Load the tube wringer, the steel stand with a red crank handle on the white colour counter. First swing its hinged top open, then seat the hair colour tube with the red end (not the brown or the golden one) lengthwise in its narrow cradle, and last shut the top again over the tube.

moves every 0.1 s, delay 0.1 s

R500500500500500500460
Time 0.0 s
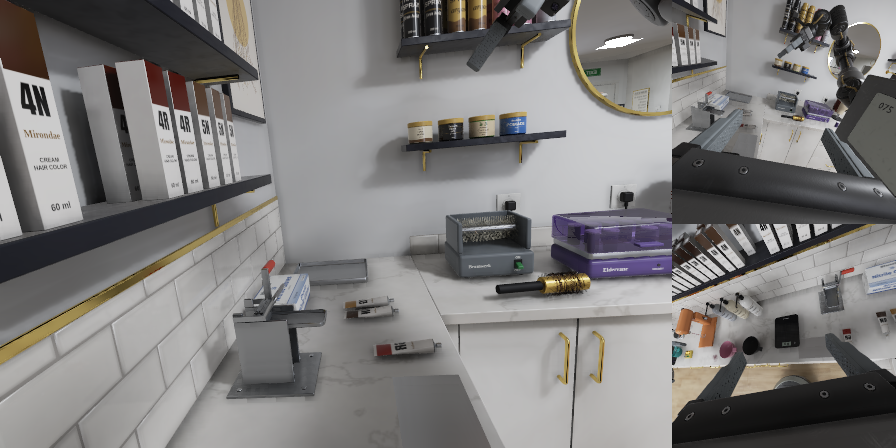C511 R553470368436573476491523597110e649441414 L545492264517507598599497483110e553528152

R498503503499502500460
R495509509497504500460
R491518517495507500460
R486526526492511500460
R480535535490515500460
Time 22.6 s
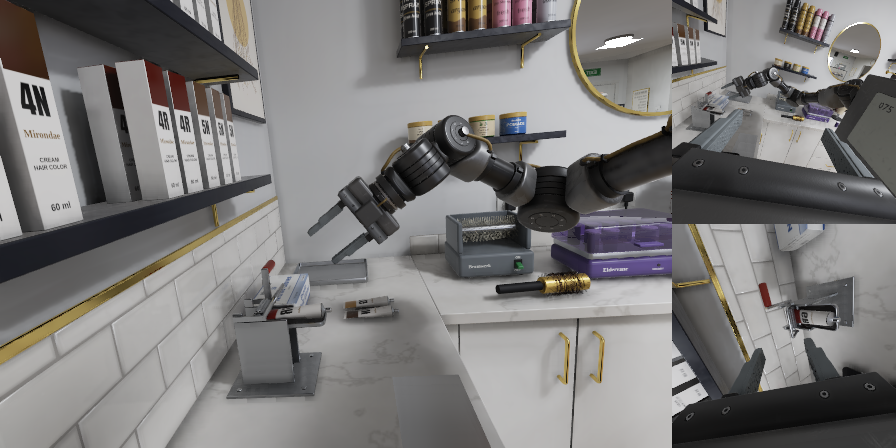C511 R490540399418558505557582497055e598530411 L545492264517507598599497483110e553528152

hold
hold
hold
hold
hold
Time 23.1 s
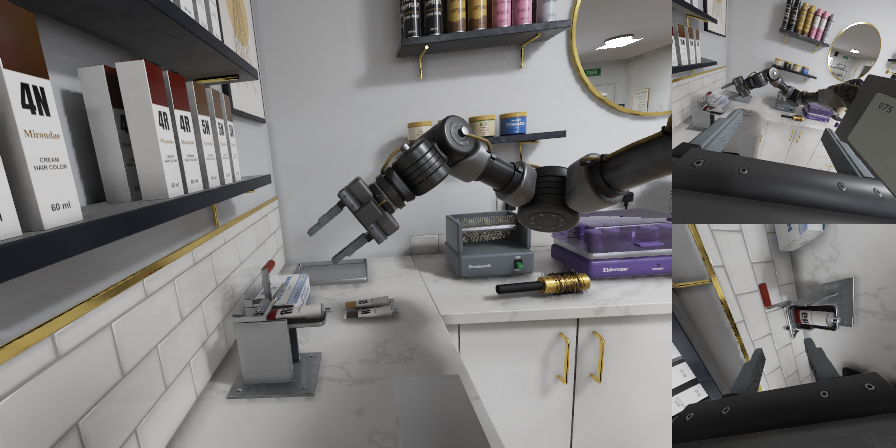C511 R490540399418558505558582497055e598530411 L545492264517507598599497483110e553528152

done
